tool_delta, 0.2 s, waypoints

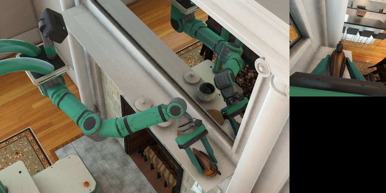R 257 1394 739, 47 63 -62, -80 0 -60, 67. Camera 1421, 0 78 62, 100 0 0

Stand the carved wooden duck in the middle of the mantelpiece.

R504500496500500500490
